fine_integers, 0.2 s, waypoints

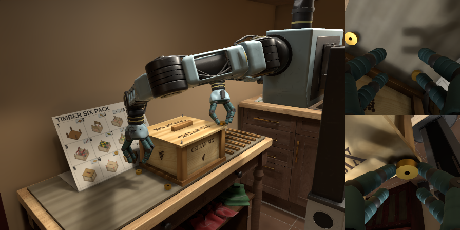R 326 39 206, -34 23 -91, -57 -82 0, 22, tips 17 -14 131, 19 25 133, -19 27 131, -19 -27 131. L 446 404 124, -5 4 -100, 83 55 -2, 38, tips 19 27 131, 19 -27 131, -19 -27 131, -19 27 131. Base. Camera -273 914 533, 69 -67 -27, -70 -71 -3
32583,3860,20590,-28232,8754,6013,2246,1740,-1415,13126,1857,2451,13255,-1857,2665,13126,-1857,-2688,13136,44644,40381,12415,-14601,-27085,-120,3753,1880,2657,13104,1857,-2717,13070,-1857,-2725,13111,-1857,2718,13109,0,0,0

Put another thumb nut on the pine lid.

32531,3842,20612,-28171,8718,5990,850,1886,-1191,12977,1857,1823,13183,-1857,2668,13153,-1857,-2690,13163,49075,38627,6047,-11574,-28377,-466,3767,1880,2675,13107,1857,-2762,13076,-1857,-2755,13146,-1857,2746,13144,0,-3,-8
